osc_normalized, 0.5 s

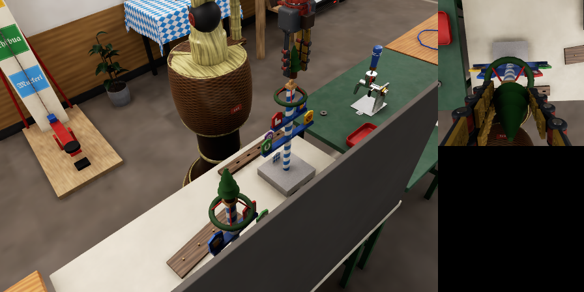R 568 -29 499, 0 1 -100, 7 -100 -1, 44. Base. Camera 1168 -638 1012, -63 34 -69, 56 82 -10

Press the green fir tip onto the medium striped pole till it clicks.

[-0.042, 0.020, -0.108, 0.002, 0.013, 0.000, 0.46, 0.000, 0.000, 0.000]
